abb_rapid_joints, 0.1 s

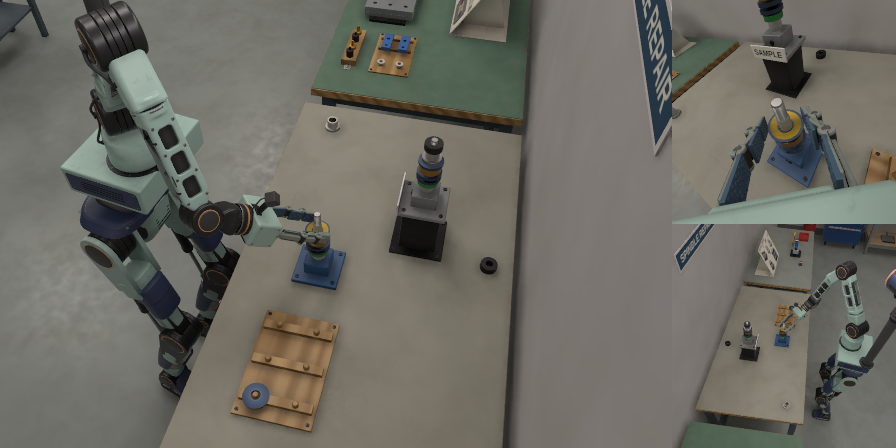R joints 40 30 8 129 83 51 25, 493 -25 1022, 56 61 -56, 74 -67 1, 54. Torso joints 425. Base. Camera 856 -799 2061, -24 59 -77, 93 37 0
MoveAbsJ [39.6,30.1,7.8,129.5,83.4,51.5,25.0], vmax, fine, tool0;
g_MoveTo 54.4;
Set_torso [424.6];
Set_base [0.0,0.0,0.0];

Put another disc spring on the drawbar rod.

MoveAbsJ [39.3,31.3,7.8,129.5,84.5,50.6,23.9], vmax, fine, tool0;
g_MoveTo 71.6;
Set_base [0.0,-0.2,0.0];
